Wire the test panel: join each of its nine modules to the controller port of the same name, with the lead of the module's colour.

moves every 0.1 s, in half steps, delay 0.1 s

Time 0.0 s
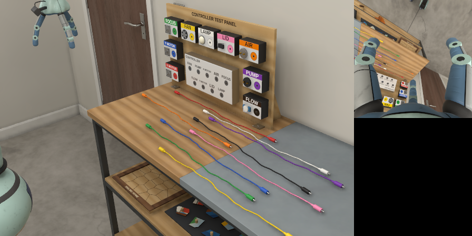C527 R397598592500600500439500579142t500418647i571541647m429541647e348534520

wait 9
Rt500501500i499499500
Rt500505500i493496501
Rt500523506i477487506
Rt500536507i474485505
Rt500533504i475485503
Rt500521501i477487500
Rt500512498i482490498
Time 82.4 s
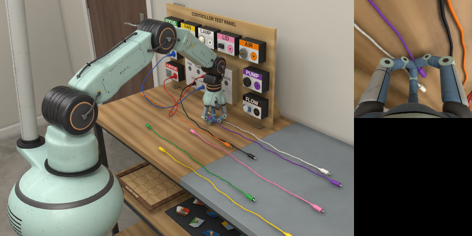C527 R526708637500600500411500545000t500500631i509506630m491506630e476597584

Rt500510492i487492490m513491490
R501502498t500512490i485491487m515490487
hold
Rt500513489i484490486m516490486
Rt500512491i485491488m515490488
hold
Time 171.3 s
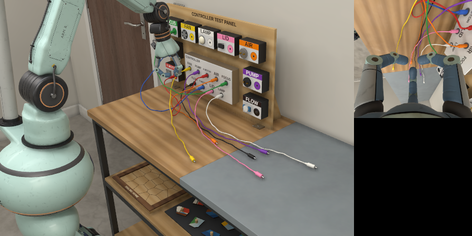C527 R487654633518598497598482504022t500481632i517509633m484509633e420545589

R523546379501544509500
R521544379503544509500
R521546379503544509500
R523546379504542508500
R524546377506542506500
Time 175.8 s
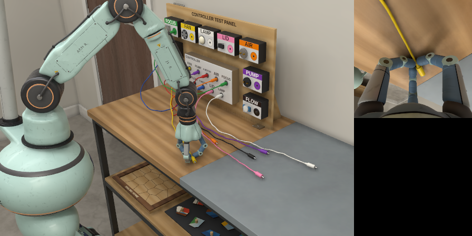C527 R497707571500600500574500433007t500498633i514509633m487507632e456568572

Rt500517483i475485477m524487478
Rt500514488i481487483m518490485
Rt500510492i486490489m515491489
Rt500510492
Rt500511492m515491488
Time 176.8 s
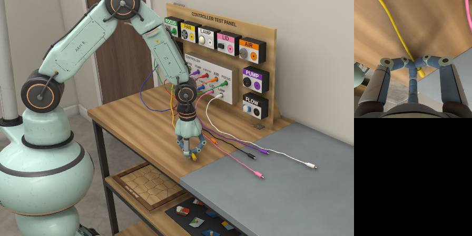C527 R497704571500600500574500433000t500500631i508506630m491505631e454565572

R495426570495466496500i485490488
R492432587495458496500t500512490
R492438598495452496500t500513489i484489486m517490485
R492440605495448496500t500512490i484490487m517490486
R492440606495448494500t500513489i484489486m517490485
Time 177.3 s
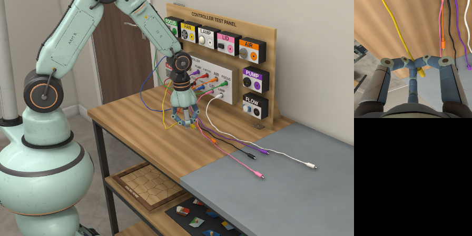C527 R495683593505600496594494466000t500501631i508506631m492505631e440554580

R491440604496448492500t500514487i482488483m519488482
R491440604496446492500t500514488i482489484m519489483
R491440604496448492500t500513489i484489486m517490485
R491442604498448493500t500515487i482488483m519488482
R492440606500446494500t500514488i482489484m519489483
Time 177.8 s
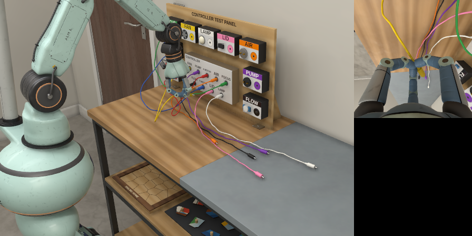C527 R493667622514599496598486516000t500501631i508506631m492505631e429550588

R492442605500448492500i482488483
R491440604500448492500t500516486i480487481m521487480
R491440604500448492500m520488481
R493442603502448492500t500513489i484489486m517489485
R493442603504448493500
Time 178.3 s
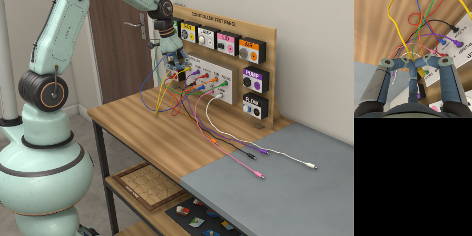C527 R492652648521598503580481557000t500501631i508506631m492505631e423549594

R494444601504448493500
R502452595504454493500
R511464585504462493500t500515487i481488483m519488482
R521484561501478496500t500516485i480487480m521487479
R525500535501492498500i480487481m521488480
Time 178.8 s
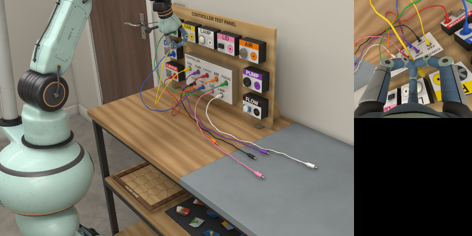C527 R492638677524596516544474586000t500501631i508506631m492505631e423553602

R516506516t500514488i482488484m519489483
Rt500512490i485490487m516490486
R501500498
hold
hold
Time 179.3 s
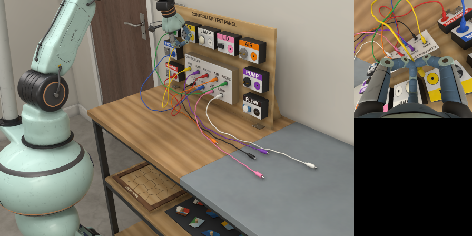C527 R495638680524596517543474587000t500500631i508506631m492505631e426556605

hold
hold
hold
R502494515499496502500
R504488526496492505500
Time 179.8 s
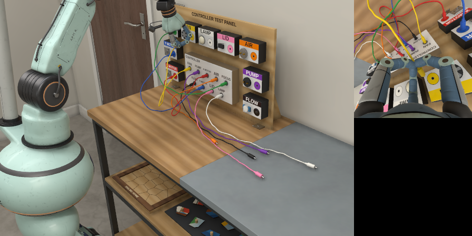C527 R495638680524596517543474587000t500500631i508506631m492505631e426556605

R505490525494494505500
R503494516497496501500
R507498511500498500500
R511502505
R511506504
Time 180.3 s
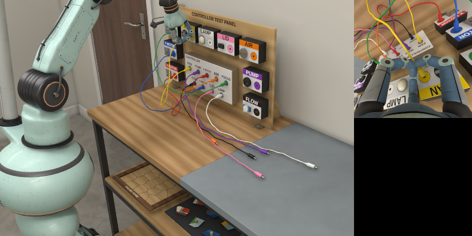C527 R497637685520597515539478589000t500500631i508506631m492505631e429561610

R509504505
R509504505
R509502505
R509500505t500513489i483489486m517490485
R509498505t500515487i481488483m519488482
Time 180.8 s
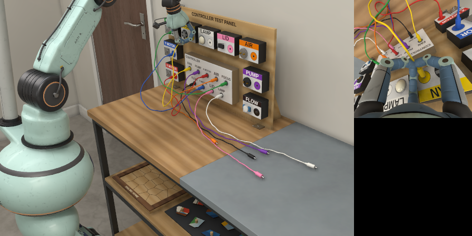C527 R499638686520597515539478589000t500500632i509506631m492505631e430563611

R509494505505506497500t500517485i479487480m521487479
R511490504510512495500t500518484i478487479m522487478
R513486504513518492500
R515488505516520490500
R518492510513518492500
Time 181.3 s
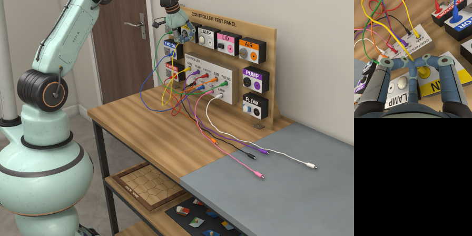C527 R500636686526594520546470583000t500500632i509504631m492505631e429561610

R518496510510512495500t500519483
R517500512506506495500m522488477
Rt500519484i478489480m521489478
Rt500517486i480491483m518490481
Rt500515489i483492487m516492485
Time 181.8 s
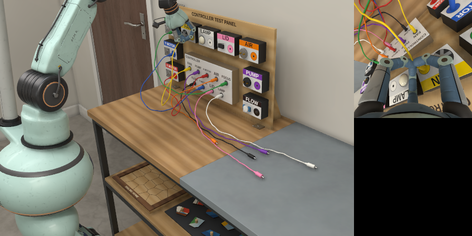C527 R501635687532592523551463578000t500499632i509503631m493503632e427559608

Rt500512491i486494490m513494488
Rt500510493i489496493m510495491
Rt500508495i492498495m507497494
Rt500506497i495500498m504499497
hold
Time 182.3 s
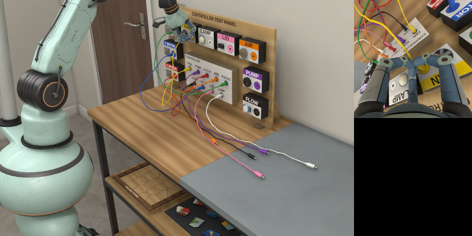C527 R501635687532592523551463578000t500498633i510503631m491504632e427559608

hold
hold
Rt500507496i492500497m506498496
Rt500508495i491499496m507497495
hold
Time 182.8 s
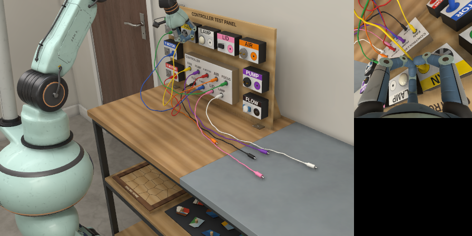C527 R501634687532592523551463578001t500497634i512503632m491504632e427559608

Rt500509494i490498495m508496494
hold
Rt500510493i489498493m510496493
Ri488497493
R507502504t500507494i491498494m508497494
R504502501t500496498i497502498m500501498
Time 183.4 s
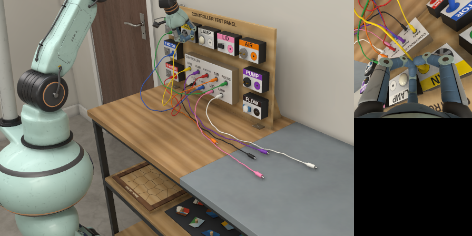C527 R501634687532592523551463578000t500497633i512503632m491504632e427559608

R504502501t500486500i504505500m494504500
R502502501t500484501i505506501m493505501
R499500497t500484501i505507502
R495496496t500492500i503505502
R490488493t500499500i501502501
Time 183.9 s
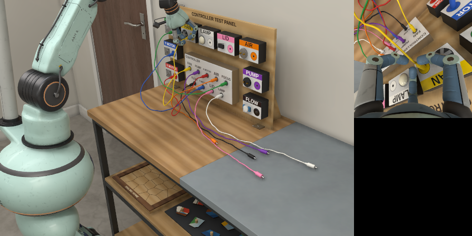C527 R502635687532592523551463578022t500480633i517508632m485509632e427558607

R483482488t500502500i499501500
R466474475
R445470460
R427480446
R415496436
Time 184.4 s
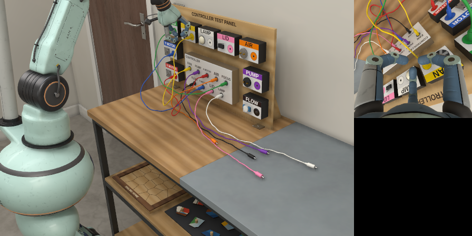C527 R492629680532592524551462577022t500481633i517510633m484509633e421551601

R408508432
R403516428
R403522428
R401524427
R417520438
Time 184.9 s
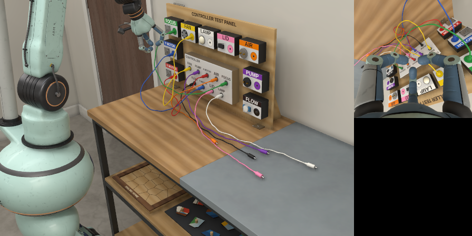C527 R466632661533591524550462577022t500481633i517510633m484509633e404538582

R437514453
R464508474
R488504492
hold
hold
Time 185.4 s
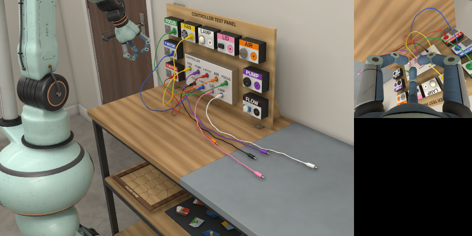C527 R454635652532592524551462578022t500481633i517510633m484509633e396535571

hold
B500498500
B500495500
B500491500
B499487500
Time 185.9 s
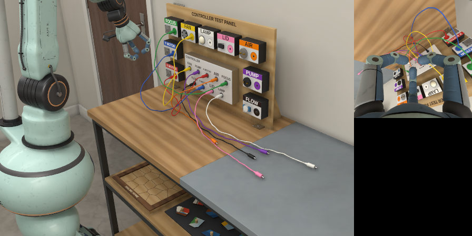C527 R455635652532592523551463578022t500481633i517510633m484509633e397535571

B499483500
B499480500
B499476500
B499473500
B499470500
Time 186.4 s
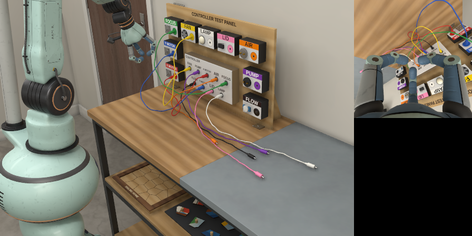C527 R461635643532592523551463578022t500481633i517510633m484509633e403535563

B498468501
B498466501
B498464500
B498463500
B498462500
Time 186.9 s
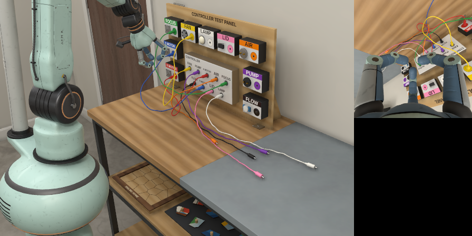C527 R472635627532592524551463578022t500481633i517510633m484509633e413535548

B498462500
B499463500
B499463500
B498464500
B498466501
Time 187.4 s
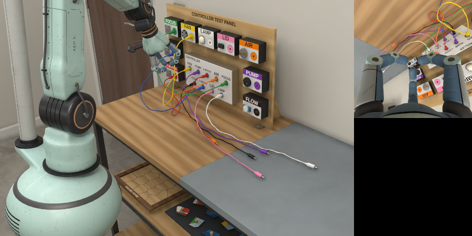C527 R484635611532592524551463578022t500481633i517510633m484509633e425535531

B499468501
B499470500
B499473500
B499477500
B499480500
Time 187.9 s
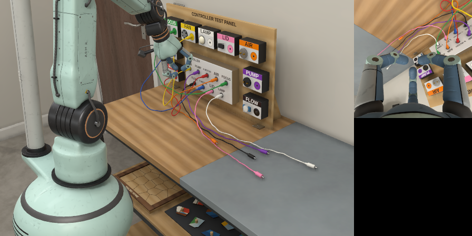C527 R493635597532592524550463578022t500481633i517510633m484509633e435535517

B499483500
B499487500
B499491500
hold
hold
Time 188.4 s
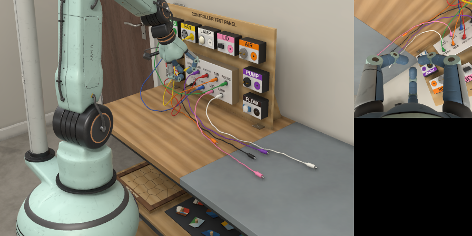C527 R497635591532592524550463578022t500481633i517510633m484509633e440535510

hold
hold
hold
R524510489499508502500
R553522477498518506500
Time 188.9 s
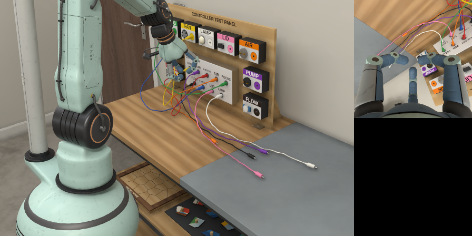C527 R498635591532592523551463577022t500481633i517510633m484509633e440535510

R580534466497528510500
R597542459495536511500
R605546453495538511500
R607546454497538510500
R607546452497540510500
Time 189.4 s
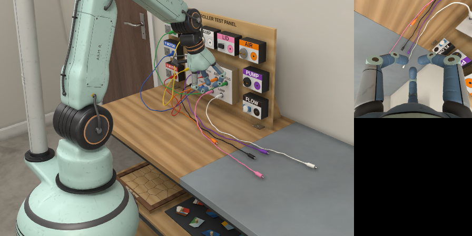C527 R518644581528595513572470562022t500481633i517510633m484509633e450539520

R607546452496540511500
R607546454498538512500
R609546454499538510500
R607544454499538510500
R605544451499538510500
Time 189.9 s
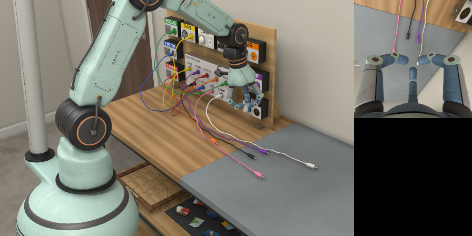C527 R550658567518598501594482529022t500481633i517510633m484509633e472550528

R607546452501538511500
R607546452503538511500
R607546454503538509500
R605546453503538509500
R605548453503538509500
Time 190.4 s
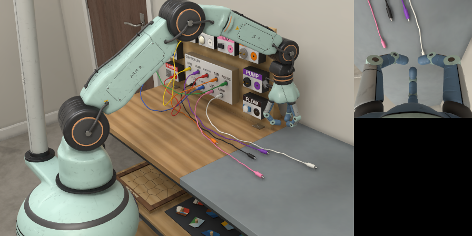C527 R579671553506600498600493493022t500481633i517510633m484509633e497571528

R597548457504534508500
R571546468503524505500
R541538482501514503500
R518520495
R506506500501502498500
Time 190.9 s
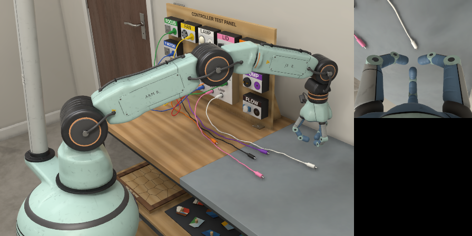C527 R597682545499600500595501470022t500481633i517510633m484509633e515602524

hold
hold
R496522505
R490546513
R483570520501500498500
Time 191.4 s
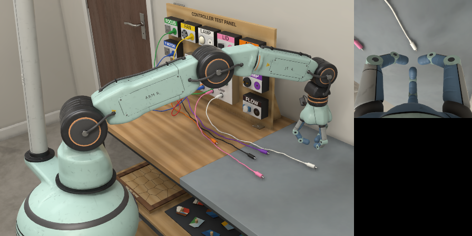C527 R597686545500600500595500469022t500481633i517510633m484509633e515603524

R481582521
R485576514
R496560505
R500542500
R500528500
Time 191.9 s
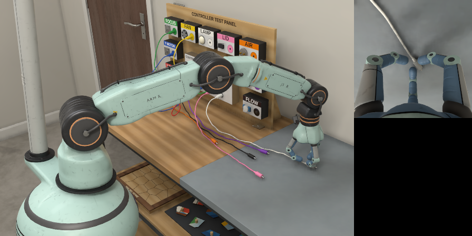C527 R594705549500600500595500469022t500481633i517510633m484509633e516609527

R502514501
hold
R500502500
hold
Rm499501500
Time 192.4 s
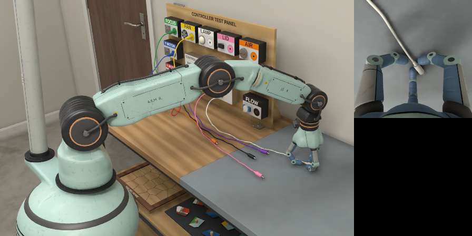C527 R594707549501600500595500469022t500481633i517510633m484509632e516612527

hold
Rt500505500i496497500m504498500
hold
Ri496497500
Rt500504500i500499500m499500500
Rt500504500i500501500m499501500
Rt500504500
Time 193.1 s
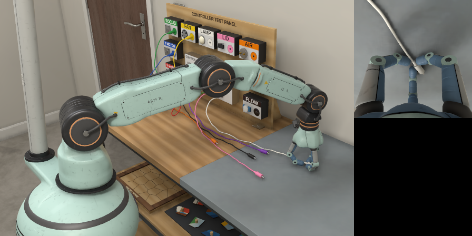C527 R594707549501600500595500469014t500487632i514507633m486508633e516612527

Rt500504500
Rt500504500
Rt500504500
Rt500504500
Rt500505500
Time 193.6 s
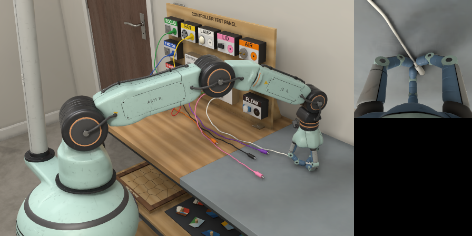C527 R594707549501600500595500469011t500492632i514508633m486508632e516612527

Rt500505500
Rt500503500
Rt500506495i490493494m510494494
Rt500513489i481488485m519489486
Rt500518483i475484476m523486478
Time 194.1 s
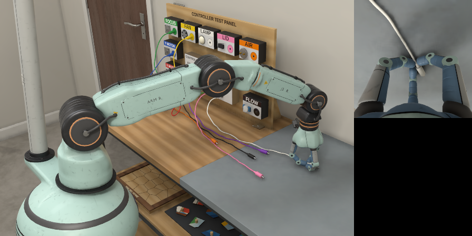C527 R594707549501600500595500469006t500498632i513509632m487507631e516612527

Rt500516486i479486480m519489483
Rt500512490i484488486m514492488
Rt500511491i485488487m513492489
hold
hold
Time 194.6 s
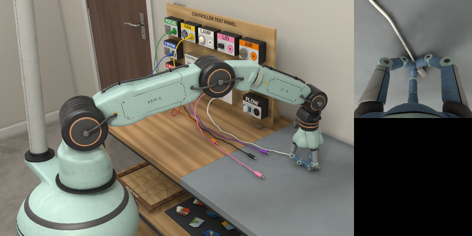C527 R594708549501600500595500469000t500499631i510508631m491505630e516612527

R500482500i484488487m514492489
R497462501500498500500
R484444518499492497500t500512491
R467432538499484496500m514492488
R447430561500476494500i484488486
